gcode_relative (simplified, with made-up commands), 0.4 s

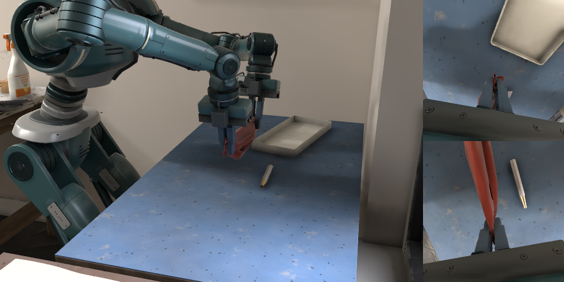R 471 -179 90, 3 22 -98, 100 -8 1, 6. L 487 25 90, 0 -22 -98, 100 -6 1, 6. Base. Camera 760 -1237 475, -28 91 -32, 95 30 1

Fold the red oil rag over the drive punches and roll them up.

T1 G91 G1 X22.7 Y85.1 Z1.0 A0.9 B-2.4 C-2.8 S4.4
T2 G91 G1 X30.8 Y84.4 Z-0.2 A1.1 B-2.3 C-2.2 S4.7
